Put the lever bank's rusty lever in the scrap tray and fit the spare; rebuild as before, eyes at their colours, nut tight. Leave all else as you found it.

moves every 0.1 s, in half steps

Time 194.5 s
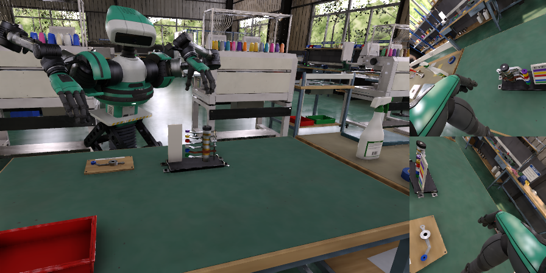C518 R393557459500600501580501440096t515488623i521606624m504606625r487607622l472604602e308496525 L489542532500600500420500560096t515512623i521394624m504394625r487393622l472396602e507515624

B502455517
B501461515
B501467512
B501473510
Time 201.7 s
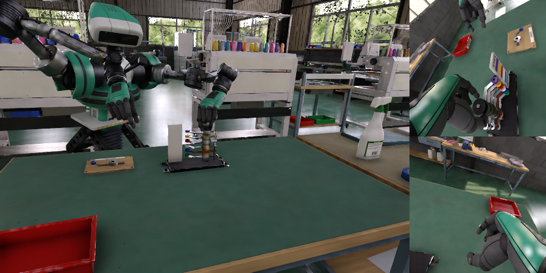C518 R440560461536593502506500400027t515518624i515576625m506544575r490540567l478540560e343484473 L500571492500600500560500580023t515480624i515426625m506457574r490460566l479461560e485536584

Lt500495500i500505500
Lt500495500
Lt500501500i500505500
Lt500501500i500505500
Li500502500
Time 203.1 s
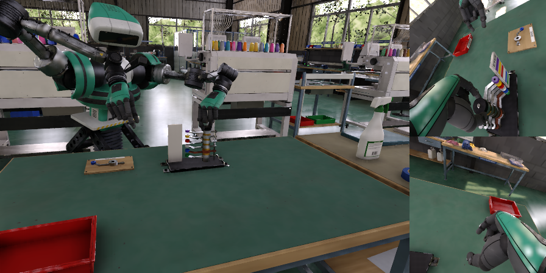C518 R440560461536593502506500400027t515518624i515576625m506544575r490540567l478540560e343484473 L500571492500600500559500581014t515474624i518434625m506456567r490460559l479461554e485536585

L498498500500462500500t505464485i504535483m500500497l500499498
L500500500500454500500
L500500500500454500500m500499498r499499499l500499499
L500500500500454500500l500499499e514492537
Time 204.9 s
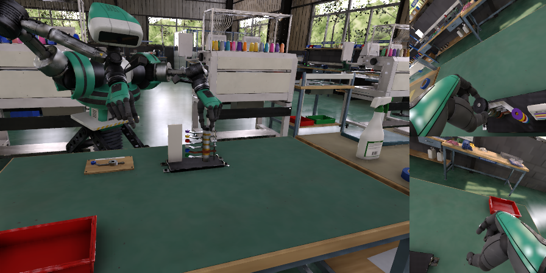C518 R440560461536593502506500400027t515518624i515576625m506544575r490540567l478540560e343484473 L501570492500600500438500579017t518475624i515431625m507455563r490458556l478458551e490531597

L482496491t500502500i500499500e497490490
L467496484t499506500i500496500m500500502r500500501l500501501
L464498498t498506500i500493500m500501506r500501502l501503503
L471500516500502500500m500502507r500501506l500501504
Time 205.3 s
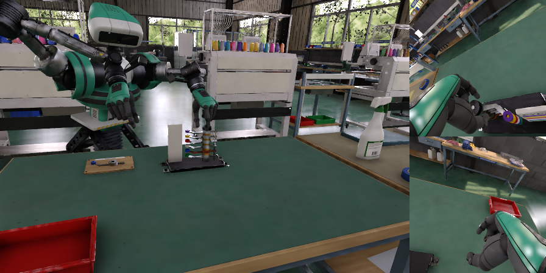C518 R440560461536593502506500400027t515518624i515576625m506544575r490540567l478540560e343484473 L495569490500600500438500579024t517480624i515426626m507456566r490458557l478460552e490530595

L504500528i500498500m500501507r500501504l500501503
L534500532t499500500i500501500m500500505l501501505
L542500536r500500502l501501504
L544502538502500500500i498507499m500499502l501500504
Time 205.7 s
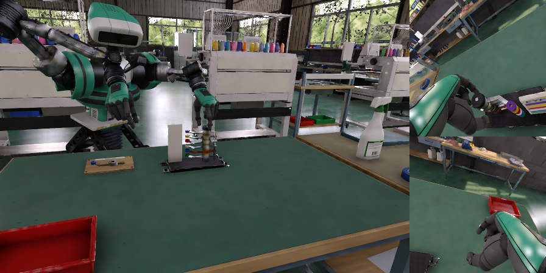C518 R439560460536593502506500400027t515518624i515576625m506544575r490540567l478540560e343484473 L499569495500600499440501580030t515482624i516416626m507457573r490459562l479461557e492531601

L546500497i499511499r500500502l500500502
L547498448500502500500i500509499r500500502e485494447
L513498439i500501500r500500502
L475498453r500500502
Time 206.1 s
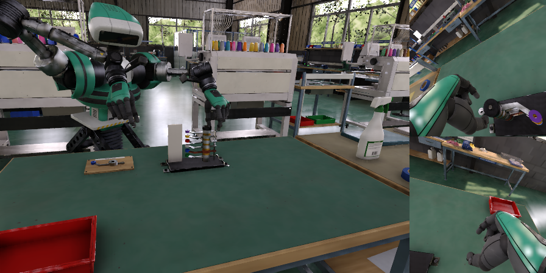C518 R440560461536593502506500400027t515518624i515576625m506544575r490540567l478540560e343483473 L507570490500600500440500580026t513483624i515427625m507456574r490459565l478461559e490530595

L460500462i500498500
L456498466498502500500t509495500i500499500
L448498505t512488501
L449500547t509485500
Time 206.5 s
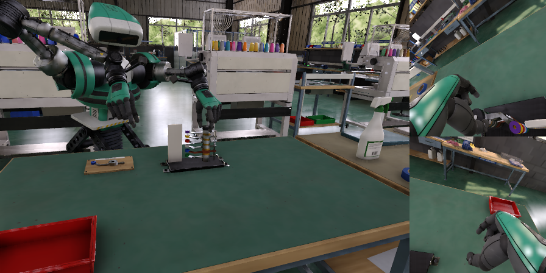C518 R439560461536593502506500400027t515518624i515576625m506544575r490540567l478540560e343483473 L498569487500600500441500581029t515485624i515425625m507456574r490459566l478461559e488530592

L487500557500500500500t502495500e519498557
L528498546500502500500t498501500e514496543
L542498538e510500539
L544500536502500502500e508502534
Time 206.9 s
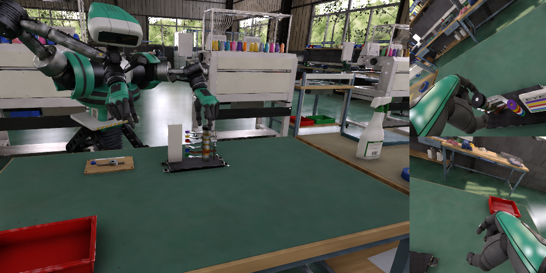C518 R439560460536593502506500400027t515518624i515576625m506544575r490540567l478540560e343484473 L499569496501600499442501582030t516481624i515416626m507456574r490459566l478461559e492530601

L546500495i499511500e498500494
L545500446500500500500i500509500e485500443
L509498438500502498500i500502500
L470498454i500499500
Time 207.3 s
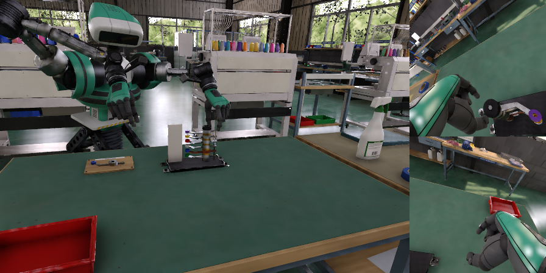C518 R440560461536593502506500400027t515518624i515576625m506544575r490540567l478540560e343483473 L507569490500600500443500582026t513483624i515427625m507456574r490459566l478461559e490530595

L458500464i500498500
L456498468498502500500t509495501
L448498505t513488501
L451500549t509486500e519496551
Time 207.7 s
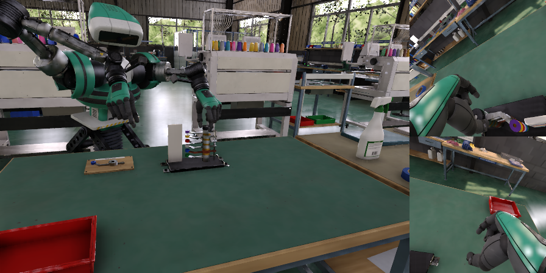C518 R439560461536593502506500400027t515518624i515576625m506544575r490540567l478540560e343483473 L497569487500600500444500583029t515484625i515425625m507456574r490459566l478461559e489530592

L489500559500500500500t502495499
L530498546500502502500t498501500
L544500538
L546502535502500500500t498502500
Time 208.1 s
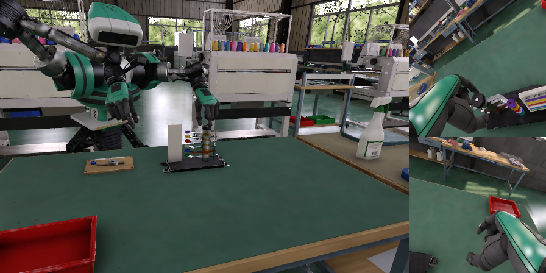C518 R439560460536593502506500400027t515518624i515576625m506544575r490540567l478540560e342484473 L499569496500600499445501584030t516481625i515416626m507456574r490459566l478461559e492531602

L544500492i499511499
L545498444i500509499
L509498438i501502500
L470500456500502500500i501499500e486492459
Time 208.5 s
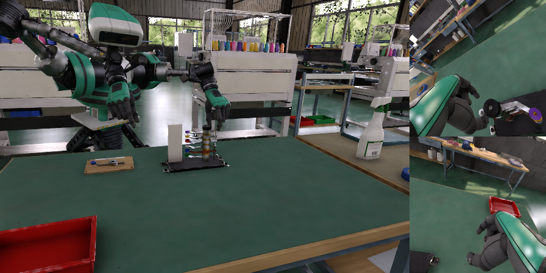C518 R440560461536593502506500400027t515518624i515576625m506544575r490540567l478540560e343484473 L507569490500600500445499584026t513482624i515427625m507456574r490459566l478461559e490531595

L456498466e488490467
L452498469t509495500
L448498507t513489501
L453500550500502498500t510486500
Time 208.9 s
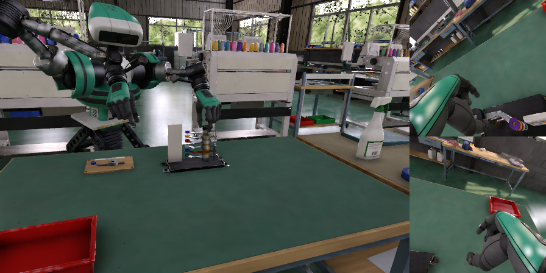C518 R439560461536593502506500400027t515518624i515576625m506544575r490540567l478540560e343483473 L497569487500600500446500584028t515484624i515425625m507456574r490459566l478461559e489530593

L491500560t502496500
L530498544t498500500
L544498536t497502500i499500500
L546500533i498506500e508496532
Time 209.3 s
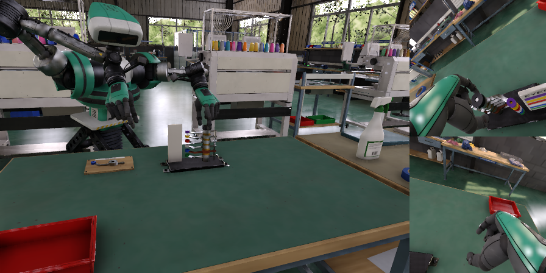C518 R439560460536593502506500400027t515518624i515576625m506544575r490540567l478540560e343483473 L499569496501600500447501585029t516481624i516416625m507456574r490459566l478461559e492531602

L547500491500500502500i498511500e498494492
L543498446500502500500i500509500
L507498438i500502500
L468500456i500499500
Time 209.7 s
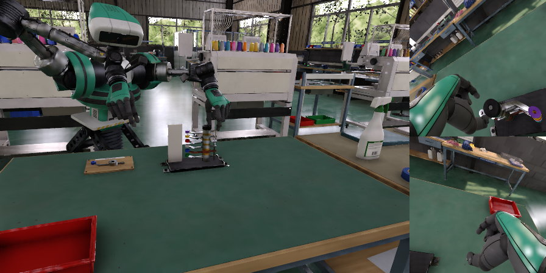C518 R440560461536593502506500400027t515518624i515576625m506544575r490540567l478540560e343484473 L507569490500600500448500585026t513483624i515427626m507456574r490459566l478461559e490530595

L454500467500502500500i500498500
L451500471t509495501
R498500498 L450500507t513489501
L455500552t509486500e519496557
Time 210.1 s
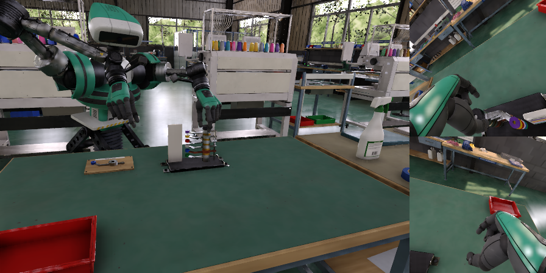C518 R439560461536593502506500400027t515518624i515576625m506544575r490540567l478540560e343484473 L497569487500600500449500586029t515484625i515425626m507456574r490459566l478461559e489530593

L493500560500500500500t502496500
L530498544498502500500t498501500
L544500536
L548502533502500500500i499507499
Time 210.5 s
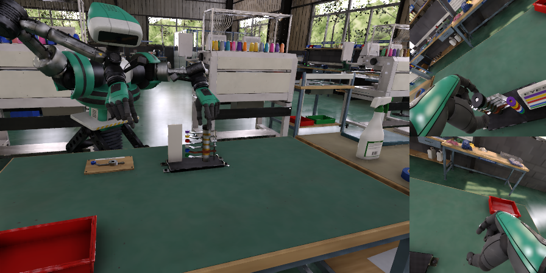C518 R439560460536593502506500400027t515518624i515576625m506544575r490540567l478540560e342484473 L499569496501600499450501587030t516481625i516415626m507456574r490459566l478461559e492531603

L547502489t499501500i499512499
L541498442i500510499
L503498438500502500500i500501500
L466500458e488492463
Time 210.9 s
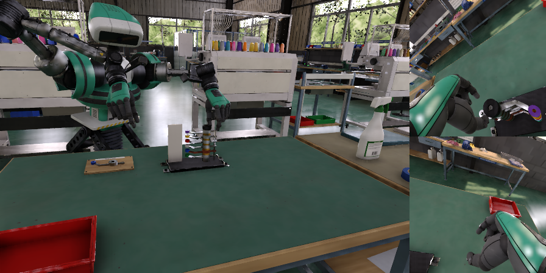C518 R440560461536593502506500400027t515518624i515576625m506544575r490540567l478540560e343484473 L506569490500600500451500587026t513483625i515427625m507456574r490459566l478461559e490531595

L456498468i500497501e490490471
L451498471t509495500
L449498511500502500500t512488500i500499500
L455500554500502500500t509485500
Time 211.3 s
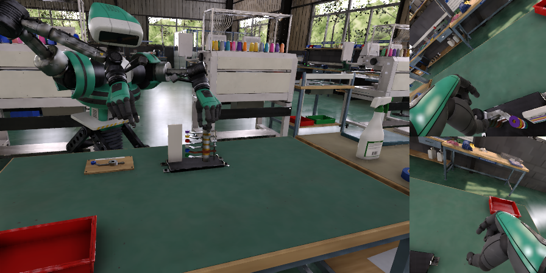C518 R439560461536593502506500400027t515518624i515576625m506544575r490540567l478540560e343484473 L497569487500600500452500588029t515484624i515424626m507456574r490459566l478461559e489530593

L495500560t502496500
L532500544t498501500
L544500534
L544500536i498507499e508496536
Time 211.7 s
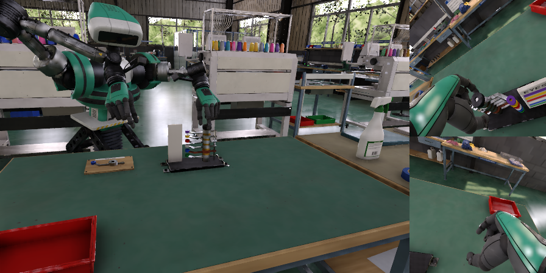C518 R439560460536593502506500400027t515518624i515576625m506544575r490540567l478540560e342484473 L499569496500600499453501588030t516481624i516415626m507456574r490459566l478461559e492531603

L525500527i499512499
Li500511499
L500498502i500503500
Li500499500
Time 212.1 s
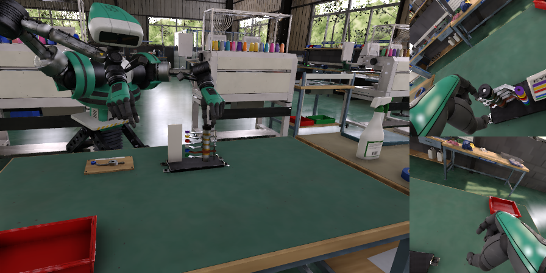C518 R440559461536593502506500400027t515518624i515576625m506544575r490540567l478540560e343484473 L503569500500600500452500588024t515481624i515427625m507456574r490459566l478461559e493531606

Li500498501
hold
L511498481i500499500
L531498442
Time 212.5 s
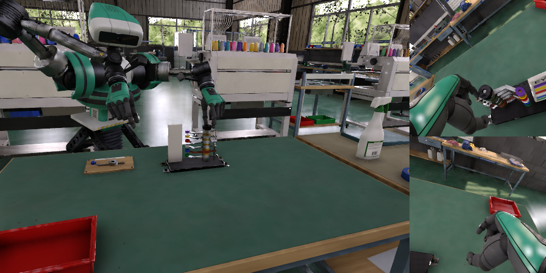C518 R440560461536593502506500400027t515518624i515576625m506544575r490540567l478540560e343484473 L504569498500600500452500588026t515481624i515425626m507456574r490459566l478461559e492531604

L520500429
L483502449
L460498468
L452498467
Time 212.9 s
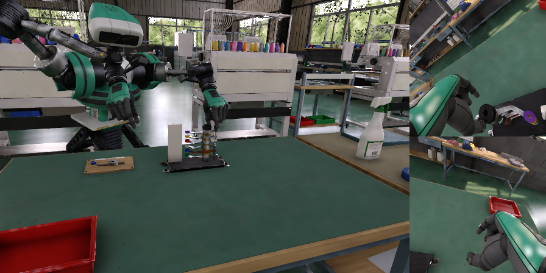C518 R440560461535594502506500400027t515518624i515576625m506544575r490540567l478540560e343484473 L504569488500600501452499588033t505489624i515425625m507456574r490459566l478461559e489531593

L449498489t512491501e496492494
L446500535t513485500e514492541
L475500563t506490499
L517500553t500499500
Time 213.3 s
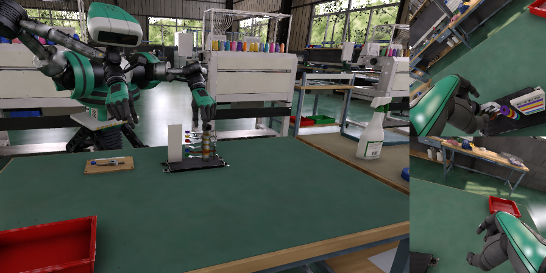C518 R439560460536593502506500400027t515518624i515576625m506544575r490540567l478540560e343484473 L494569492501600500452500588024t518479624i515425625m507456574r490459566l478461559e491530599

L542498536t497502500
L548500537
L545502513i499510499
L546500462i500511500
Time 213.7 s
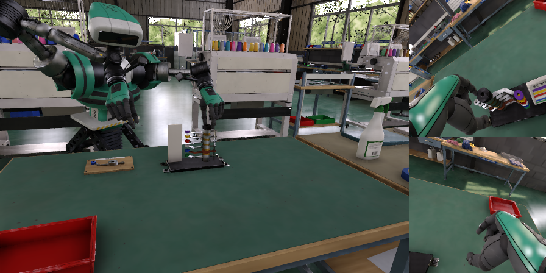C518 R440560461536593502506500400027t515518624i515576625m506544575r490540567l478540560e343484473 L503569497500600500452500588027t515481624i515423625m507456574r490459566l478461559e492531604

L524498435i500504500
L483500449i500499500e485490451
L458498466
L452498467t506497501
